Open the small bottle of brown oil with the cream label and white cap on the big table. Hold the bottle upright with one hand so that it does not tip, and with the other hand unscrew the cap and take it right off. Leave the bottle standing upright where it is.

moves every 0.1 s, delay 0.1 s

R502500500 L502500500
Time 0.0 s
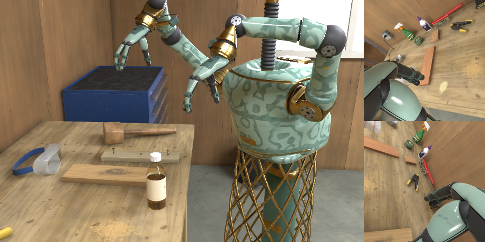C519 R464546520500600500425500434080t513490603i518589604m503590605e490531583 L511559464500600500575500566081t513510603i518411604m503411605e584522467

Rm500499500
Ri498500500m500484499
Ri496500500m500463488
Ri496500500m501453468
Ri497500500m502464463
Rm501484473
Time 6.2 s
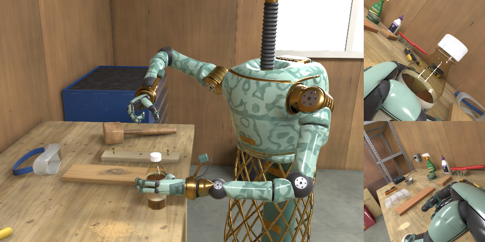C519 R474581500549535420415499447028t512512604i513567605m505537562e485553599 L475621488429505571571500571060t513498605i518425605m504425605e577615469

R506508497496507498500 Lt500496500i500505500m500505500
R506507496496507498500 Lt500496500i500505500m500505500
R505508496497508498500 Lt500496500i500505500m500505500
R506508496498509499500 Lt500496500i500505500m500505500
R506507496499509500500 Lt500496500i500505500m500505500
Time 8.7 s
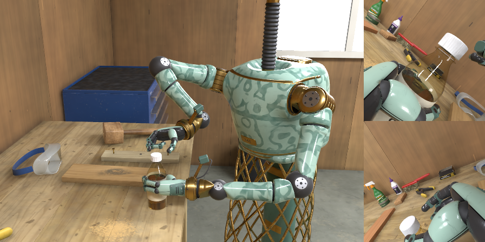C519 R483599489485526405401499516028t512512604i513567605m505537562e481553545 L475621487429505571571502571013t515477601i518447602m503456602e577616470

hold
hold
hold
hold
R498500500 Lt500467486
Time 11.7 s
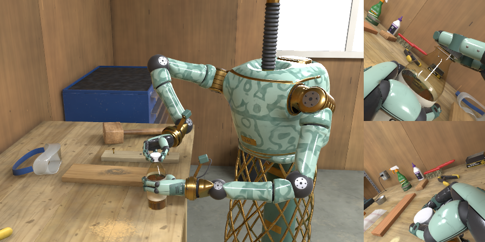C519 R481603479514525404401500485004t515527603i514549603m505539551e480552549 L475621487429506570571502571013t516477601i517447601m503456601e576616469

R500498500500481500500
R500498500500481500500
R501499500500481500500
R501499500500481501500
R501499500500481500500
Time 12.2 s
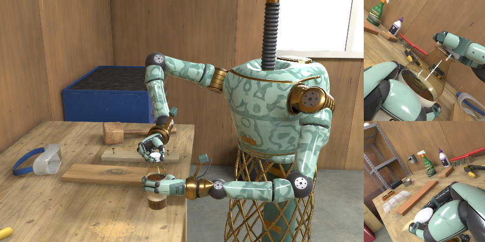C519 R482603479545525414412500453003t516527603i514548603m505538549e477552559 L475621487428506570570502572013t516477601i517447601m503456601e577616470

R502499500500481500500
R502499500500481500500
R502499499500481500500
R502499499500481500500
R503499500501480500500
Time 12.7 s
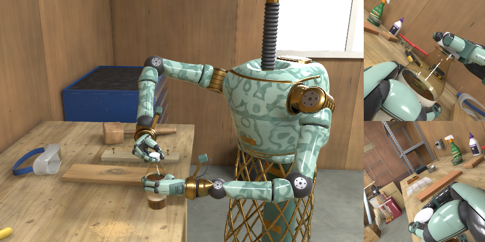C519 R482603479569526433431499428003t517527603i514548603m505538549e476555562 L475621487428506569569502572013t517477601i517447601m503456601e577616470

R503499500501479500500t501537478i506471482m500500504
R503500500500480500500t499532483i504476487m500500503
R502500501500481499500t499530484i504479488
R502500501501482499500t501534481i505475484
R502500500501484500500t502538477i505472481
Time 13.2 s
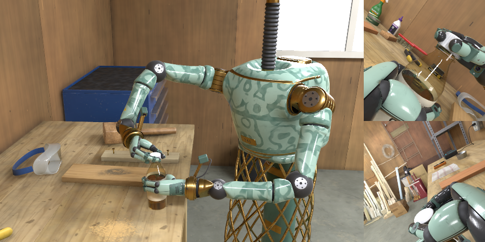C519 R483602480588526461460499408003t515527603i515547603m505539550e478557552 L475621487429506570570502571013t517477601i517447601m503456601e577616470

R501500500500488500500t502537478
R501500501500494499500
hold
hold
hold
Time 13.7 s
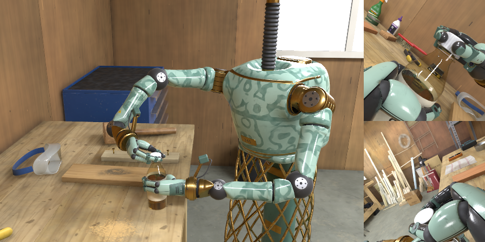C519 R484602481593526475474500403003t515527603i515547603m505539550e479562546 L475621487429506570571502571013t516477601i517447601m503456601e577616469

Rt500521491i502485492
Rt501500500i500499500m500500501
Rt500499500i500501500
Rt500498500i499502500
R500500500t500498500i500502500
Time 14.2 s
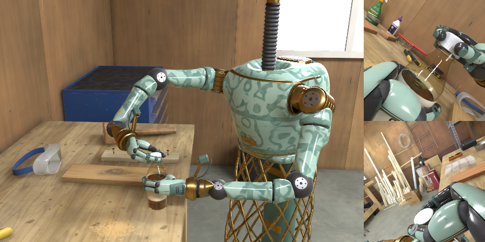C519 R484602481593526475474500403007t515524604i515549604m505539550e479562545 L475621487429506570571502571013t516477601i517447601m503456601e577616470

Rt499492500i499509501m500500502
Rt498486500i499517501m500498506
Rt498489501i498516501m500498507
Ri499509501m500499508
Rt499499500m500498509
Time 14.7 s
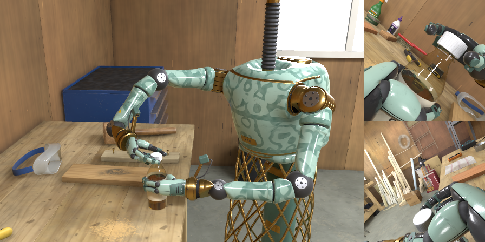C519 R483602481593526475474500404027t514512604i513566605m505537556e479563545 L475621487429506571571502571013t516477601i517447601m503456601e577616469

Rm500501511
Rm500502511
Rm499502508
R502501499m499503507
R501501499
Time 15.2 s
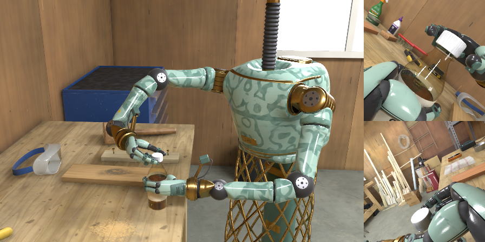C519 R483602481593526474474500404027t513512604i513567606m505536564e479563546 L476621487429506570571502571013t517477601i517447601m503456601e577616469

R500501500 L500507502502500499500
R500500500
R499499500m500502503
R499498500501501501500m500501501
R500498500502503503500m500500499 L501506500
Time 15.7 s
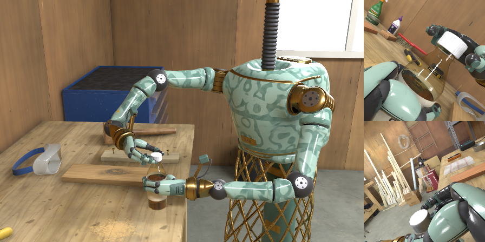C519 R482602481593526475474500404028t513512604i513567606m505538568e479563546 L475621487429506571571502571013t517477601i517447601m503456601e577616469

R501498501503506506500m500499498
R501497502506509509500m500499497
R501496502508511511500m500499496
R501497502508512511500m500499497e505470514
R501497502509512511500m500499498
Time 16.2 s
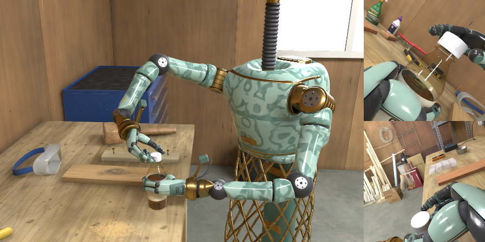C519 R481601482583542464459504409027t513512604i513567606m505537564e480551550 L475621487429506571571502571013t517477601i517447601m503456601e576616469

R501497502509512511500
R501497501509511511500
R501497501510511510500
R501498500510512510500
R502498500510512510500
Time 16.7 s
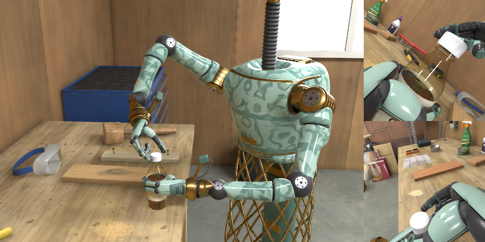C519 R481600482564564457438509422027t513512604i513567606m505536563e486537555 L475621487430506571571502571013t517477601i517447601m503456601e576615469

R502498501510511509500
R501499500510511509500
R501499499511512509500
R502499500511512509500
R503499500511511509500
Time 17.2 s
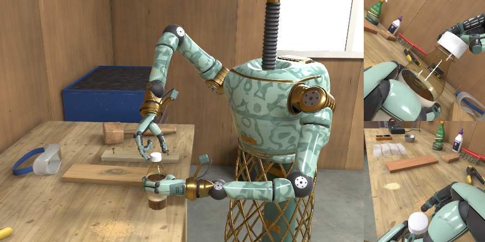C519 R481599482541581459421510440027t513512604i513567606m505536563e492529556 L475621487430506571571502571013t517477601i517447601m503456601e576615469

R502499500511512508500
R502500499512512508500
R502500498512512508500
R501500498511512507500
R501501499511512507500
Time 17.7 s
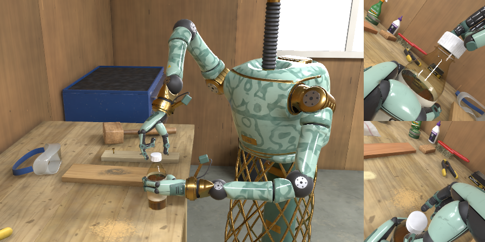C519 R481599482520594472408508461027t513512604i513567606m505536563e500525549 L475621487430506571571502571013t517477601i517447601m503456601e576615469

R501501499512512507500t500503500i500497499
R502501498513511506500t500510499i500490498m500500498
R502501498512511506500t500504500i500496499m500500499
R502501498512511506500t500499501i500502501
R502501499510510504500t500502501i500498501m500500501
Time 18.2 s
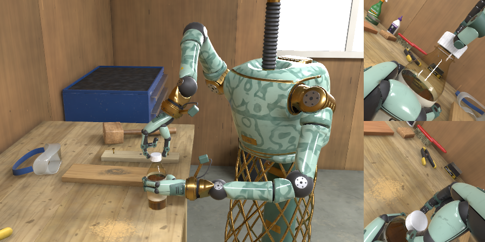C519 R481600482504600491401502483018t513518604i513561604m505536562e508526538 L475621487429506571571502571013t517477601i517447601m503456601e576615469

R501501500507507502500
R500501500503503502500t500505500
R500501500501501501500t500504499i500496499
Rt500513497i501487497m500500498
Rt501517495i502482495m500500497
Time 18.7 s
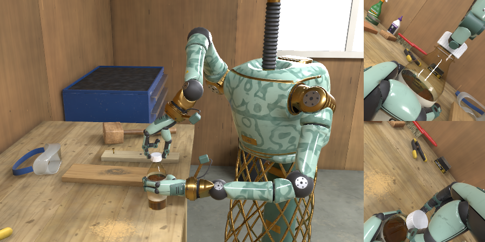C519 R482600481500600500400500492014t513521604i513560605m505536562e512529532 L476621487429506571571502571013t517477601i517447601m503456601e576615469

Rt501517494i502481494
R500500501500494500500t501514496i502483495m500500497
R500500500500483500500t501512497i502485496
R499500500500471500500t500511497i502486496m500500497e486493518
R499500501500461500500t500511497i502487497
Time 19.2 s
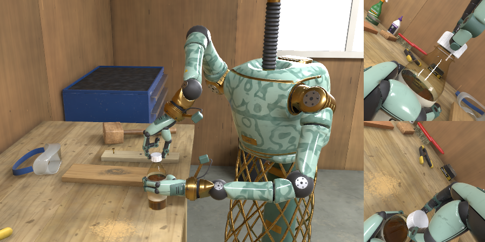C519 R482600481499600500403500475012t513522604i513559605m505536558e511528534 L476621487429506571571502571013t517477601i517447601m503456601e576615469

R500501501500454499500t500510497i502489497m500500497
R500501501500452499500t500509498
R500501501500454500500i502490498m500500498e460515531
R500501500500456500500m500501498
R500501500500458500500
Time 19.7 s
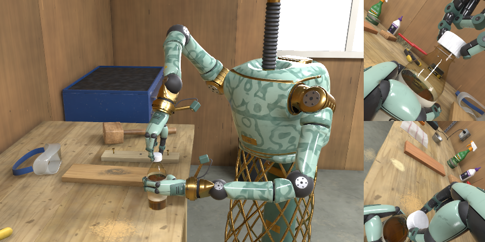C519 R482600481500600500454500411013t512522604i513558605m505536554e495529549 L476621487429506571571502571013t516477601i517447601m503456601e576615469

R500501500500458500500t501513497i501487497
R500501500500457500500
R500501500500455500500
R501501500500454500500t502512497i502489497
R501501500500460500500t501511498i502490498
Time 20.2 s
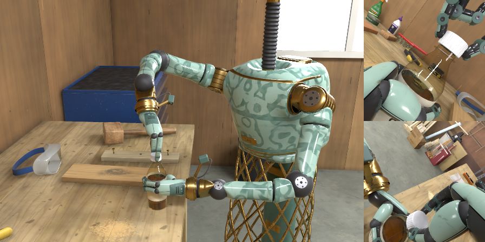C519 R481600481500600500532500405013t513521604i512558605m505537553e479549556 L475621487429506570571502571013t516477601i517447601m503456601e576615469

R502501500500468500500t500508498i501493498
R502501500500480500500t500503499i500497499
Rt500499500i500501500
R501501500500508501500t500498500i500502500e498500506
R501501500501521501500t499497500i500503500
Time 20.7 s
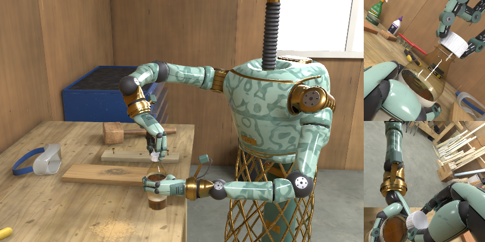C519 R481600481500600500565500424016t513519604i512559605m505537553e479557549 L476621487429506570571502571013t516477601i517447601m503456601e576615469

R500501500500534500500t500497500i500504500
R500501500500543500500t500495500i500505500m500499504
R501500501500546500500t500496500m500500505
R502500500499545500500m500500505
R502500499499544499500m500500505
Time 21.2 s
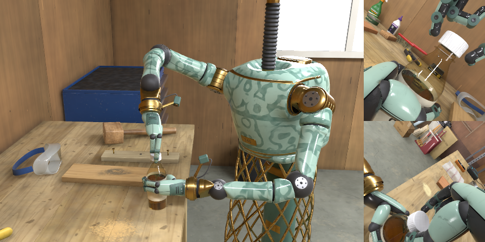C519 R481600481499600501500501400024t513514604i512565605m505537557e481545557 L475621487429506571571502571013t516477601i517447601m503456601e576616469

R501500500500544499500m500500504e543458474
R499500501500546499500m500500503
R499500501499548500500e545481467
R499500500499549500500m500500501
R499500500499549500500
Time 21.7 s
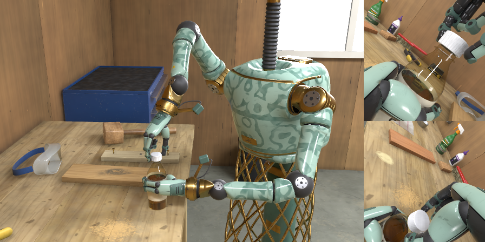C519 R481600482499600500425500434024t513513604i512565605m505537562e503525544 L476621487429506571571502571013t516477601i517447601m503456601e576615469

R500500500500544500500t500505500i500496500
R501501500500535500500
R501501501500522500500i500496500
R501501501500509500500t500504500i500496500
Rt500501500i500498500
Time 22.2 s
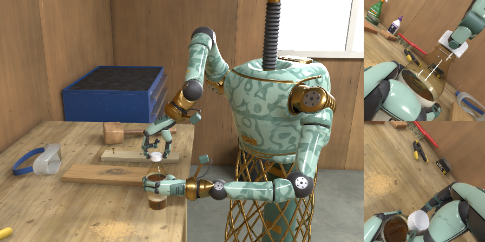C519 R482600481499600500400499492018t513518604i512561605m505537562e514529531 L476621487430506571571502571013t516477601i517447601m503456601e576615469

Rt500503500i501497500
Rt500507499i501492499m500500498
R499500501t501511497i502488497m500500497
R499500501500491500500t500508498i501490498
R499500501500480500500t500510498i501489498m500500497e490493513
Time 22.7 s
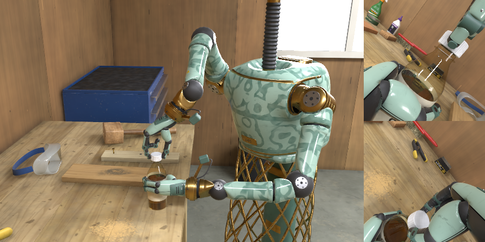C519 R482600481500600500400500490013t513522604i513559605m505537560e515529531 L476621487429506571571502571013t516477601i517447601m503456601e576615469

R499500502500468500500i501489498
R499500502500457499500t500511497m500500497
R500501501500452499500t500512497i501488497
R500501501500452500500t500511497i501489497m500500497e461507532
R500501501500454500500t500509498i501490498
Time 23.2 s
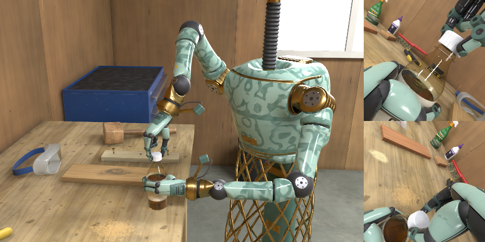C519 R482600481500600500431500427013t514522604i513558605m505537556e505525542 L476621487429506571571502571013t516477601i517447601m503456601e576615469

R499501500500457500500t500508498i502491498m500500498
R499501500500457500500i501492498m500501498
R499501501500456500500t499507498
R499501501500455500500t499509498
R500501500500453500500t499511498i501490498
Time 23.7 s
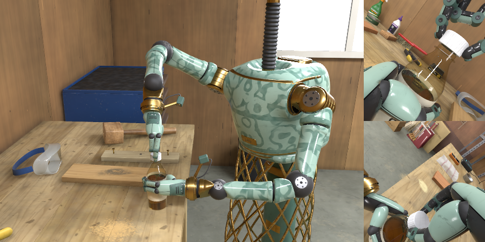C519 R481600481499600500507500400014t514521604i512558605m505538553e482542557 L475621487429506571571502571013t516477601i517447601m503456601e576615469

R501501500500455500500t499513497i502488497
R502501500500463500500
R502499500500474500500t499511497i502489497
R502495500501486500500t500509498i502490498
R502489500i501491498
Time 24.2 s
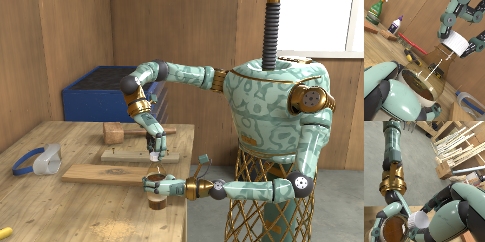C519 R481600481500600499564500423013t513521604i513558605m505538553e479556550 L475621487429506571571502571013t517477601i517447601m503456601e576615469

R501484501
R501484501t500508498
R501491500i501492498
hold
hold
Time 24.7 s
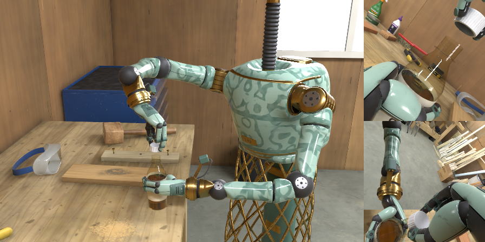C519 R481593481499600500567500426014t512521604i513558605m505538553e480553548 L476621487429506571571502571013t517477601i517447601m503456601e576616469

Rt501510498i501491498
Rt501511498i501490498
hold
R501501501t501510498
Rt501507498i501492498
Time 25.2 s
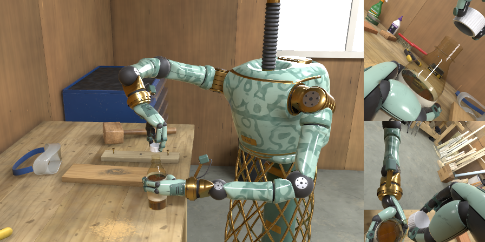C519 R481593481500600500567500426013t512522604i513558605m505538553e480553548 L475621487429506571571502571013t517477601i517447601m503456601e576616469

Rt501505499i501494499
Rt500503499i501496499m500500501
Rm500500502
R497500502500501500500t500508498i501493498 Lt500479493i500509498m501504498
R489500504500504500500t501513497i501488497 L501505500t500496499i500502500m500501500
R478501508500509500500t501514497i501488497m500500499 L501504500t500501500i500499500m500499500
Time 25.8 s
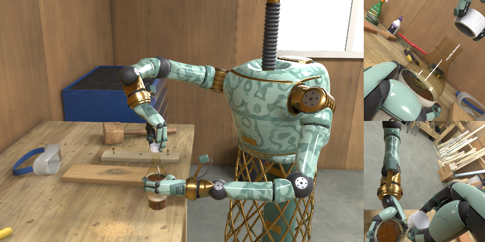C519 R481593482499600500567500425014t512521604i513558605m505538554e480553548 L476621487429506571571502571013t517477601i517447601m503456601e576616469

R466504513500514500500i501488497e494508510 L501502501t500501500i500498500m499498500
R459510515500516500500i502487497 L501501501t500501500i499497500m499497500
R459518515500518500500m500500499 L501500501t499503500i500493501m499490501
R464526514500517501500 L502499501t497515502i500480503m499474502
R471535512500515501500 Lt495527502i501467502m501466503
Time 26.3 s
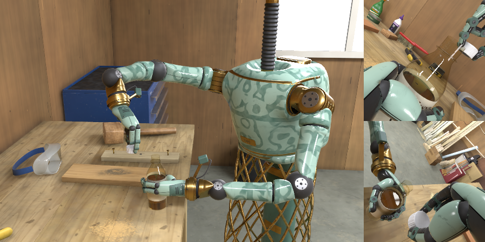C519 R462598487501600500546500411013t512522604i513558605m505538553e477557553 L475622487429506570571500571024t517483602i516442602m502451602e577616469

R479542510500513501500 L503499500t496529499i501475501m502473503
R487547507500509501500 L503499499t497518497i501491499m502484500
R492547504500506501500 L503499499t499509497i500502501m501493500
R496544502500504501500 L503499499t500501500
R500539502 Lt500495502
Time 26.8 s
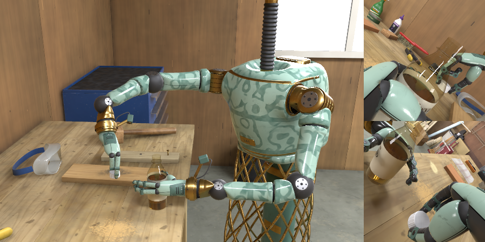C519 R450621492500600500527500404013t512522604i513558605m505538553e476568555 L476621487429505570571500571081t512513602i517414605m503416605e578616469

R502531502500501501500 L503500500t501493503i500501500
R502522502 L503500500
R503514501 Lt501496501
R503508501 L502499499
Rt502513497
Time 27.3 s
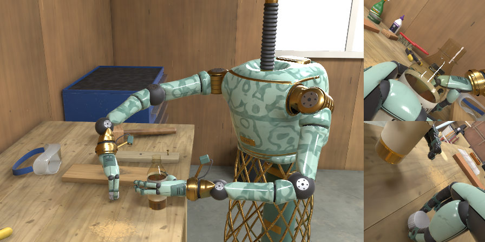C519 R449637492500600500524500403013t512522604i513558605m505538553e477577552 L476621487429505570571500571080t513507604i517415605m503414605e578616469

R504500501
Lt500501500
hold
L502500500
hold
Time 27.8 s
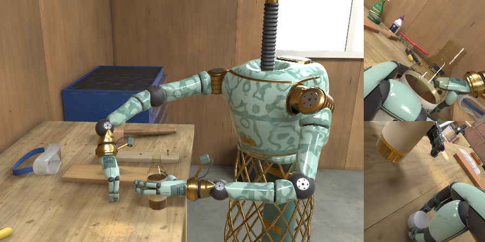C519 R449637492500600500524500403013t513522604i513558605m505538553e477578551 L476621486429505571571500571080t513507604i517415605m503414605e578616468

L503500500
L503500500t499499500
hold
hold
hold
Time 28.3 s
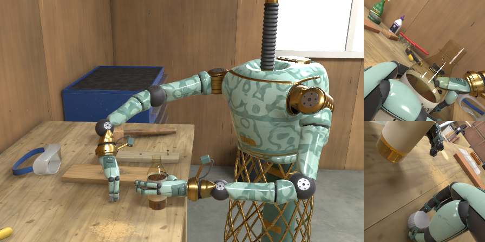C519 R449637492500600500524500403013t513522604i513558605m505538553e477578551 L477621486429505570571500571079t513507604i517415605m503414605e578616468

Rt502509498i501492498 L504499498
Rt500502500i500498500 L506499496
Rt500499500i500501500 L510499492
Rt500498500i500502500 L513499489
Rt500497500i500503500 L516498486
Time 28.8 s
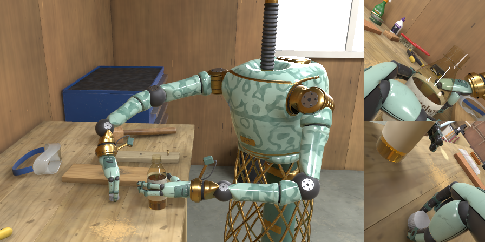C519 R449637492500600500525500403016t513520605i513559605m505538553e477578551 L479621484429505570571500571079t512507604i517415605m503414605e581615467

R503498501t500494500i500505500m500500501 L518497484
R504493501t500488500i500512500m500499504 L519496483
R504486502t500490500i500509500m500499506 L518495483
R504474503t500494500i499505500m500499506 L518494484
R503464505t500499500m500500505 L518493485
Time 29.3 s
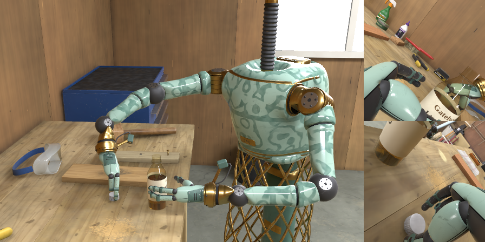C519 R449633492500600500524500403031t513509605i513570605m505536558e477575553 L488619475429505570571500571079t512507604i517415605m503414605e589612461

R504459508 L518492485
R504457510i500499500m500500502e498481512 L517491485
R504459511 L515490486
R504463512m500500501 L514490487
R503473511 L510491491
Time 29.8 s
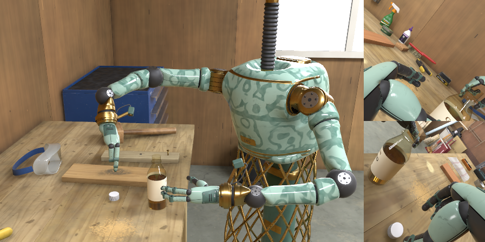C519 R450611496499600500524500403031t513509605i513570605m505536562e475563561 L497614467429505570571500571079t512507604i517415605m503414605e598607456

R502483508 L507494495
R502492505 L504497498
hold
hold
hold
hold
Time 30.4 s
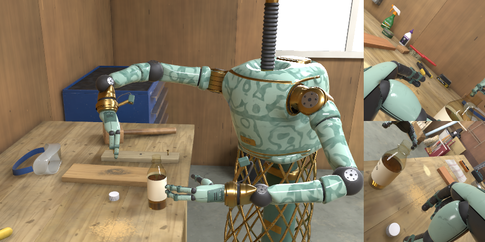C519 R450605499500600500524500403031t513509605i513569605m505536562e475559564 L499612464429505571571500571079t512507604i517415605m503414605e601604454

hold
R504499501 L501500502
hold
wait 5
L501499501
hold
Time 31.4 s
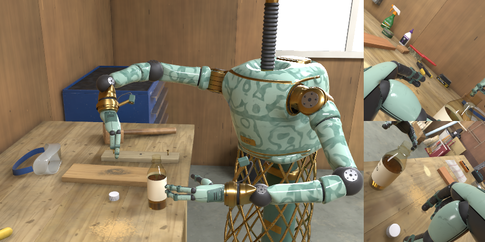C519 R451605499500600500524500403031t513509605i513569605m505536562e475559565 L499612465429505571571500571079t512507604i517415605m503414605e601604454

hold
hold
hold
hold
hold
